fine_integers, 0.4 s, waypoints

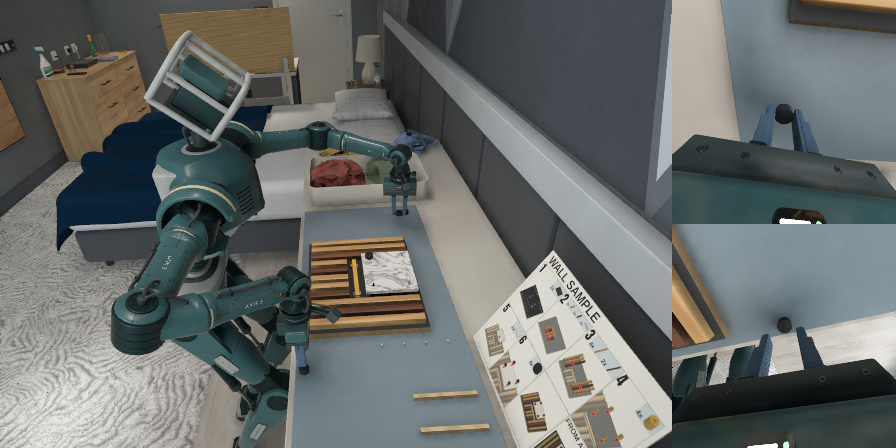R 264 -368 70, 0 0 -100, -1 -100 0, 35. L 588 244 75, 0 0 -100, -99 15 0, 24. Base. Camera 358 -1075 858, 0 85 -53, 100 -4 -5
26411,-36821,7018,31377,-92,5,3500,58763,24415,7490,-20436,23800,-26,2371,0,0,0

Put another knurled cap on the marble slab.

26414,-36818,7017,31378,-91,6,3500,55982,16342,10026,-27484,15156,-9,0,1,-16,0
